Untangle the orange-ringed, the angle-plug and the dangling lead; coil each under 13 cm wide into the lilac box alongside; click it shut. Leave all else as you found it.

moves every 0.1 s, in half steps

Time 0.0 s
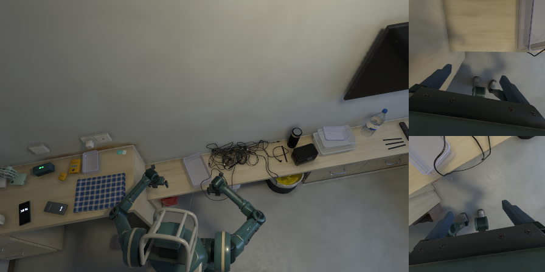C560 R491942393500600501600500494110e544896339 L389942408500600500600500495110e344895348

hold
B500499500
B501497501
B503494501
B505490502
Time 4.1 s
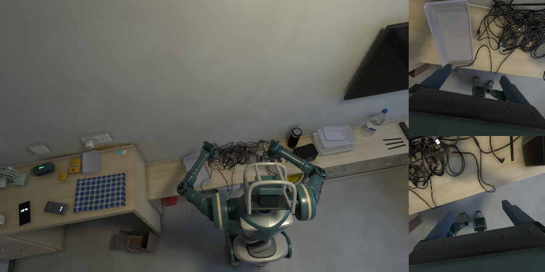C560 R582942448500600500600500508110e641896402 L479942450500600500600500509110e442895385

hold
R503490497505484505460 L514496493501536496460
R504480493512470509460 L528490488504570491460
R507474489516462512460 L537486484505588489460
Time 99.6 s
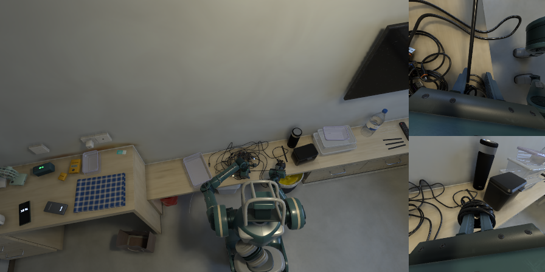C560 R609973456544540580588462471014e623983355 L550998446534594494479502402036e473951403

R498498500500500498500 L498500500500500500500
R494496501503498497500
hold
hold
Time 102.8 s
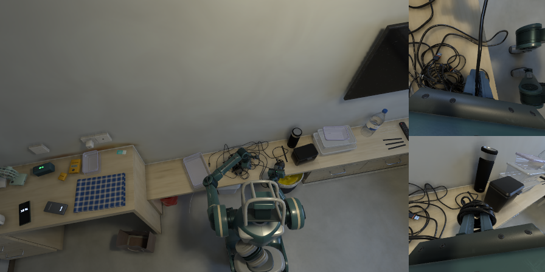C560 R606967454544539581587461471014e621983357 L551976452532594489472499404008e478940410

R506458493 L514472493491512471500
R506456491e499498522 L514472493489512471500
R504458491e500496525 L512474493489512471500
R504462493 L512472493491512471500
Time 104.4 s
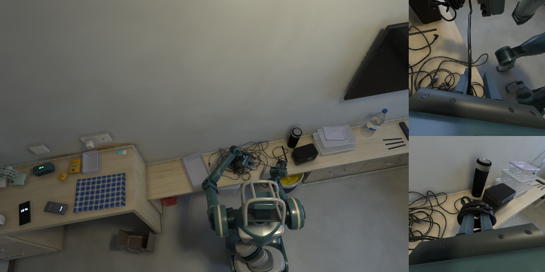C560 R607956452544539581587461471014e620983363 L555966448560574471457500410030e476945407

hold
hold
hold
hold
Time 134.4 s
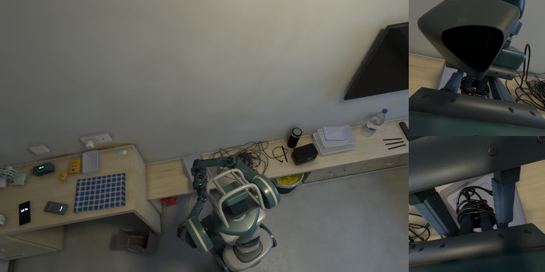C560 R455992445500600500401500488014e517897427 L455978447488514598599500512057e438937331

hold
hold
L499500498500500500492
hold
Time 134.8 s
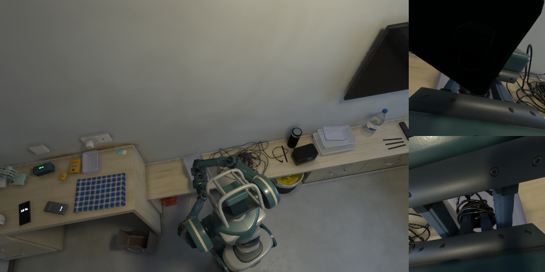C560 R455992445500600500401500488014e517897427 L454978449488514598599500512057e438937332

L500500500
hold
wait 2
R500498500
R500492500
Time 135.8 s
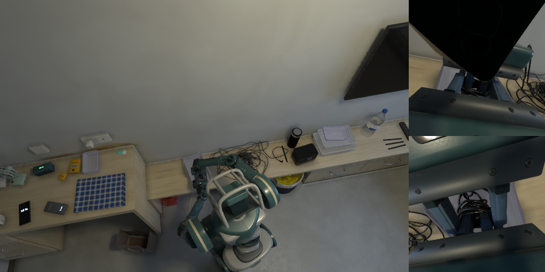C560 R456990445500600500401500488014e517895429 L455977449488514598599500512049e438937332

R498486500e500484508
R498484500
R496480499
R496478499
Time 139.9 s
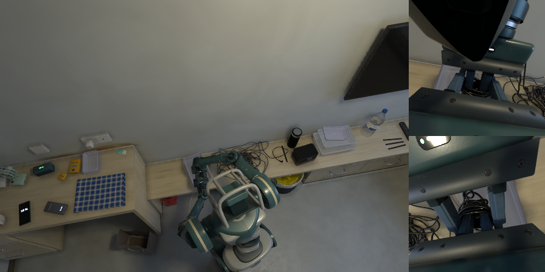C560 R458984446503600500401503490014e519891432 L456973451488510599599501512049e439937332

hold
hold
hold
R498500500500500500531
hold
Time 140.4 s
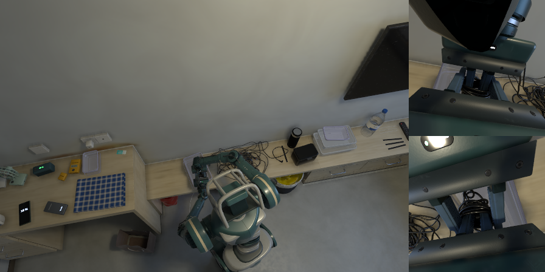C560 R458984446503600501401503490014e519891432 L456973451488510599599500512049e438937332

R500498500
hold
R500498500
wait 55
R500498500500500500493
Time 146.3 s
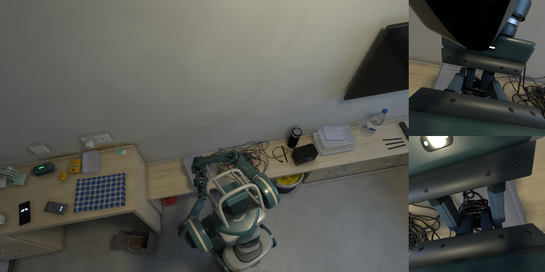C560 R458984446503600500401503490015e519891432 L456973451488510599599500512049e438937332

R500498500500500500493
R500498500500500500493
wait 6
R500494500500498502500 L498504500498500500500
R498490500 L498508500
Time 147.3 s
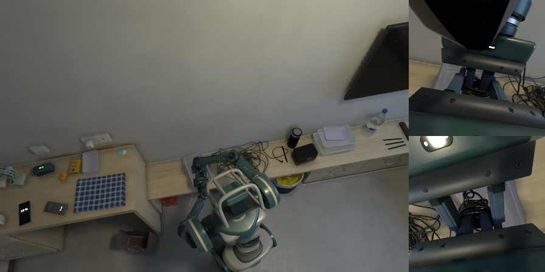C560 R458984446503600501401503490014e520891432 L456973451488510599599500512048e439937332

R498488500 L496514499
R496484499500498502500 L495518497496500499500
R497480497499498504500 L495522497
R494474499 L493526496494500499500
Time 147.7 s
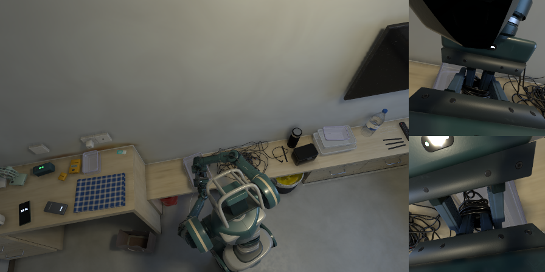C560 R458984446503600501401503490014e520891433 L457973451488510599599501512048e439937332

R494472499499496504500 L491532496
R492468498 L489536495493500496500
R490464498499496506500 L489540493
R491460496 L487544493
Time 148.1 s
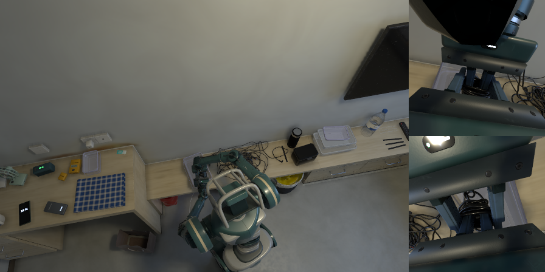C560 R458983446503600501401503490014e520890433 L457973451488511599599500512048e439937332

L487546493492500498500
R488460497
hold
hold
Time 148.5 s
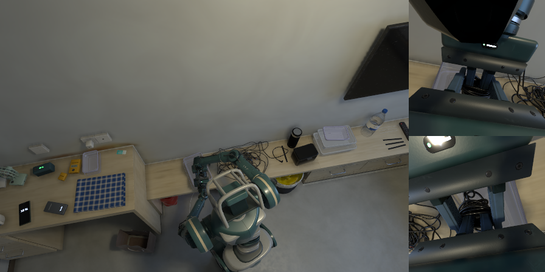C560 R458983446503600501401503489014e521890433 L457973451488511599599500512048e439937332

L487546493490502506500
L487546493490502516500
L487544493489502520500
L487544493489504520500
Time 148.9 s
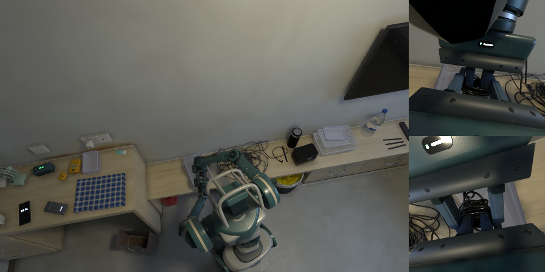C560 R458983446500600501401500489014e522890434 L457973451488511599599509511049e439937332

R493460496
L487544493491502510500
hold
hold
L486544490493498494500
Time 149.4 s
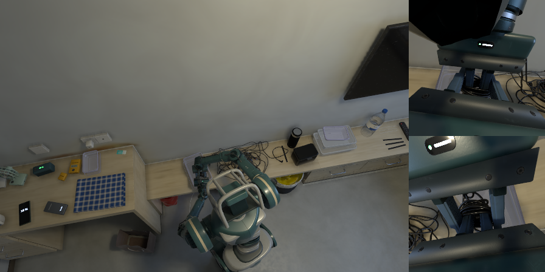C560 R458983446499600501401499489014e522890434 L457973451489511599599511510049e439937332

L486544490495496480500
R492460498499498498500 L485544492496494474500
R490462498 L485544492496494472500
L487544493496494472500
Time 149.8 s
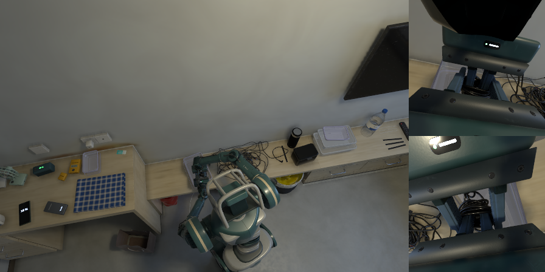C560 R459983446504600501401504488014e520890433 L457973451489511599599495512049e439937332

L487542493495496476500
L487542493494498484500
L487540493494498490496
L487540493494498492509
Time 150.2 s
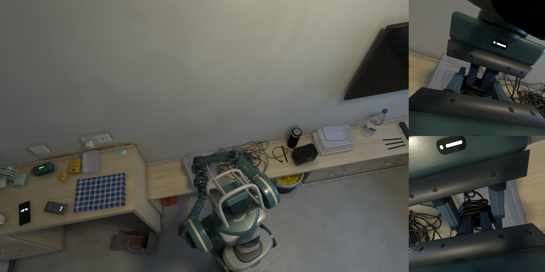C560 R459983446504600501401504488014e520890433 L457973451488511599598487513051e439937332

hold
hold
hold
L487540493490500506500
L487540493489502520500
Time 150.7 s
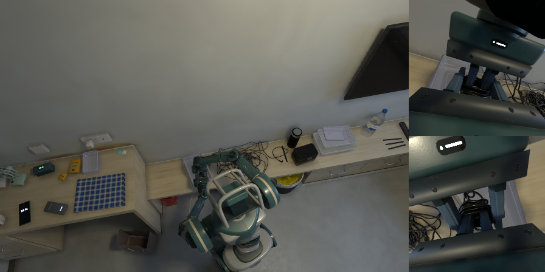C560 R458983446502600501401502488014e520890433 L457973451488511599599490513051e439937332

L489540493489504530500
R492464500 L489540493488504534500
L490540491488502534500
L488542491491502531500
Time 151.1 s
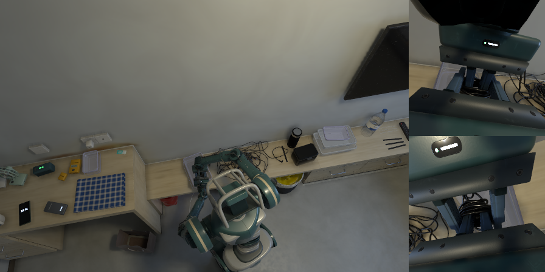C560 R458983446498600500401498488014e523890435 L457973451489512599599507510050e439937332

hold
L486544490492500515500
L486544490491498512500
hold
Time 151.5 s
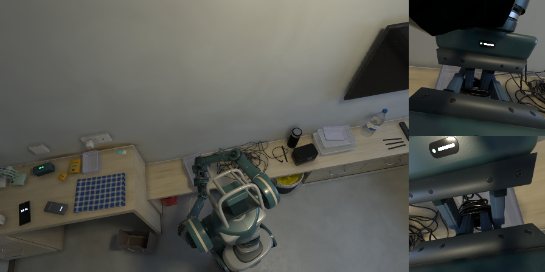C560 R458983446498600500401498488014e523890435 L457973451489512599599510509050e439937332

hold
R500500500500500500500 L500500500500500500500
hold
hold
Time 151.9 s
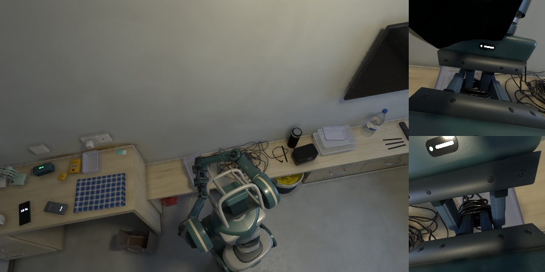C560 R458984446498600500401498488014e523891434 L457973451490512599599509509050e439937332

hold
hold
L500500500500500502538
L500498500
hold
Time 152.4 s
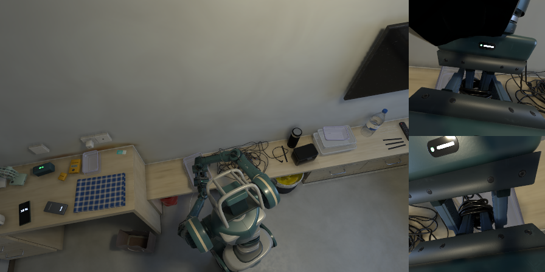C560 R458983446498600500401498488014e523890435 L457973451490512599599511509059e439937332

hold
hold
L500498500
hold
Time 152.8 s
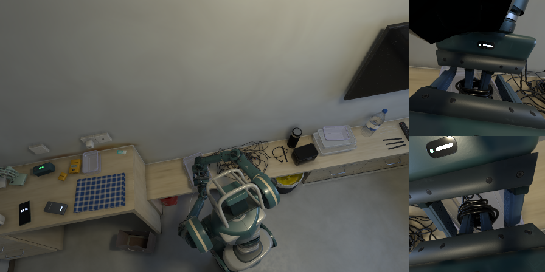C560 R458983446498600500401498488014e523890435 L457972451489512599599511509088e439937332

hold
hold
R498496500 L498506500501500496500
R496492499500500498500 L495512497502498492500
R496488499 L495514497502498490500
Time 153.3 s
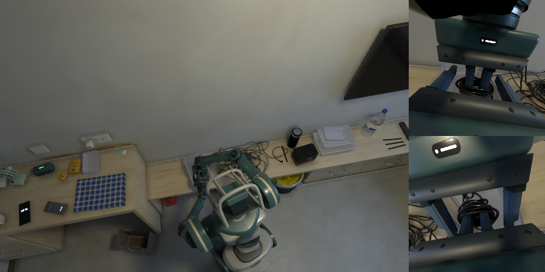C560 R457982446498600500401498488014e522890435 L457974451489511599599508510088e439937332

R497490497499500498500 L495514497502498490500
R497490497 L495512497502498492500
R496490499 L495512497502498492500
R498492500500500498500 L497506497
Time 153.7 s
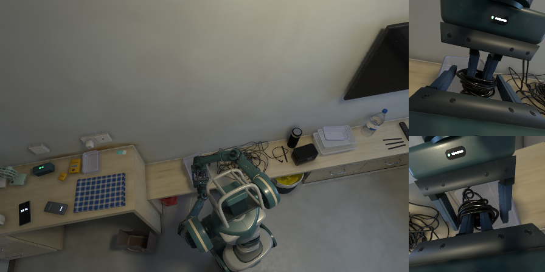C560 R457980445499600500401499488014e522889434 L456976450489511599599501511088e439937333

R500498500
hold
hold
L500502500500500500460
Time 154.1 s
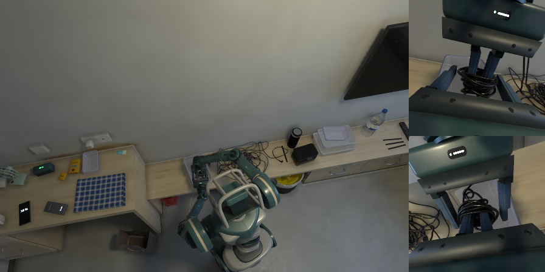C560 R457980445500600500401500488014e521889434 L455977450488510599599501511088e439937333

L500500500500500500460
L500500500500500500460
L498500501500498500460
L496500501500498500490
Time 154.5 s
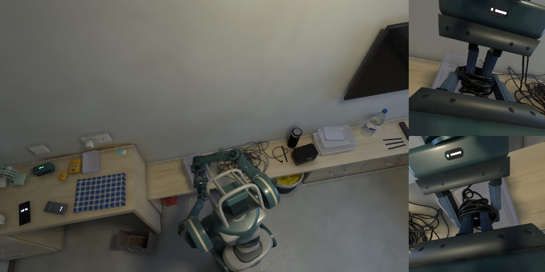C560 R456980445500600500401500488014e521889434 L456977450489511599599501512063e439937333

L496500501500500500490
L496500501500500500490
L496500501500498500490
L496500499500498500490
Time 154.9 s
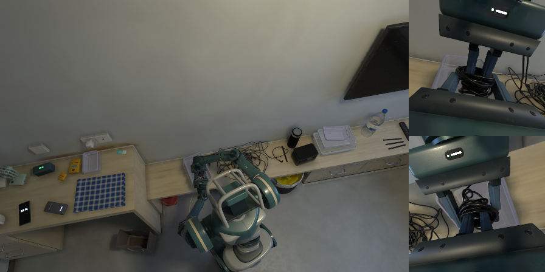C560 R456980445500600500401500488014e521889434 L456977450489511599599500512063e439937333

L496500499500500500490
L496498501500500500490
hold
hold
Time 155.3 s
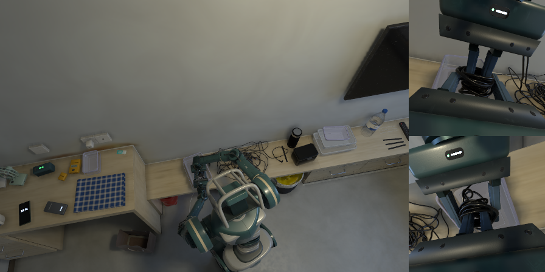C560 R456980445500600500401500488014e521889434 L456977450489511599599500511063e439937333

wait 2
R504494501
R504488501
R502484500
R500480498 L494506499
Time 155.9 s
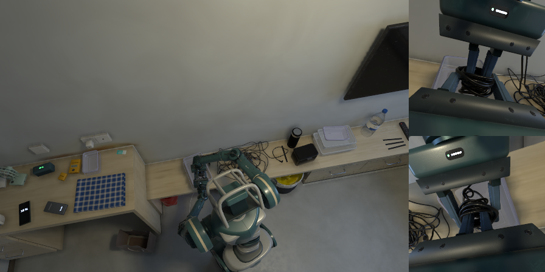C560 R456979445500600500401500488014e522888435 L456976450489510599599500511063e439937333

R500478498
R500474498
R499470498
R499466498
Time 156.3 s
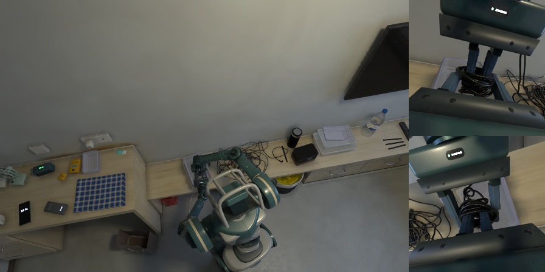C560 R457977446500600501401500488014e522887436 L457974451489508599599500511063e439937333

R497464497
R497462497
R495458497
R495456497e503468511
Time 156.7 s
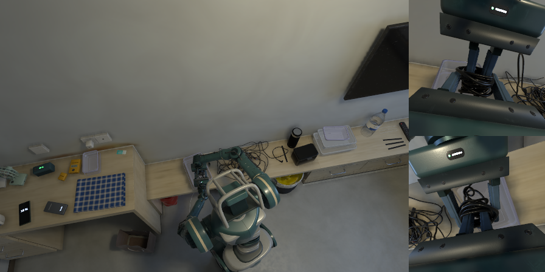C560 R457975446501600501401501488014e523886436 L457972451489507599599500511062e439937332

hold
R493462494
R493464494498500501500
hold
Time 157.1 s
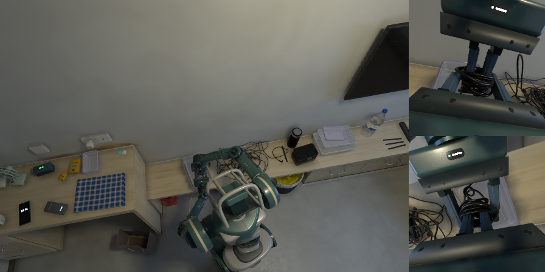C560 R457974446500600501401501488014e523885437 L457971451489506599599500511062e438937332

hold
hold
hold
R494460492
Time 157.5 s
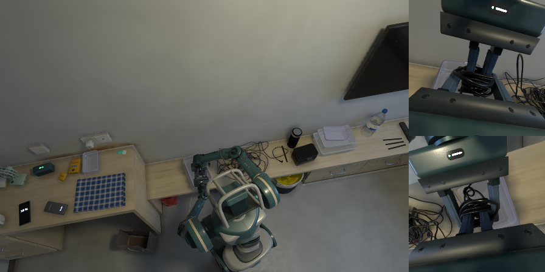C560 R457974446500600501401500489014e523885437 L457972451489506599599500511062e438937332

R496454491
R497452489
R495452488
R494454490
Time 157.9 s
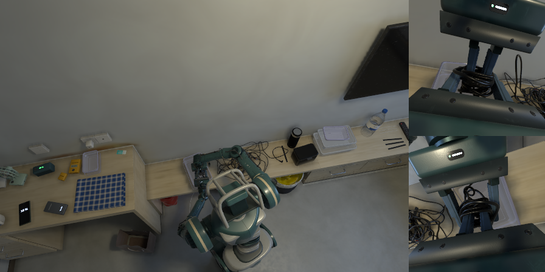C560 R458973446501600501401501489014e524884437 L458971451489506599599500511062e439937332

hold
L482546498490498500490
L483546496490498500490
L483546496488498497490
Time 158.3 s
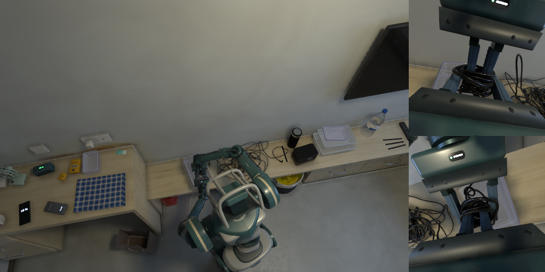C560 R458973445501600501401501489014e524883438 L458971451489505599599501511059e439937332

hold
hold
hold
L483546496490500508500
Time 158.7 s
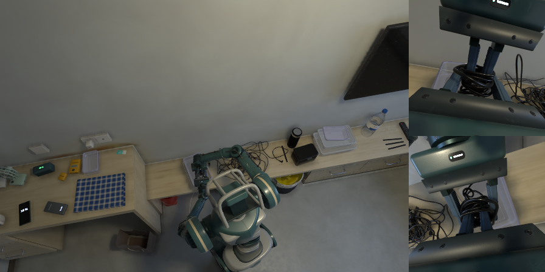C560 R458973445501600501401501489014e524883438 L458971451489506599599501511058e439937332

L483546496488500518500
L483546496486500523500
L484546496486500523500
L484544496488500518500
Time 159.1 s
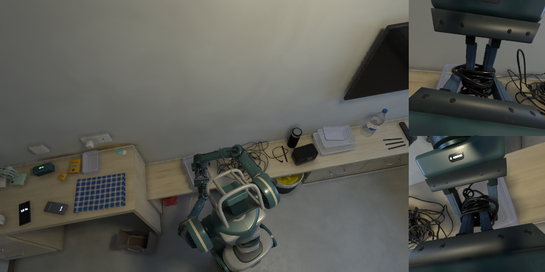C560 R458972445499600501401499489014e525883438 L457971451488506599599513511058e439937332

hold
hold
hold
L486542497490498489500
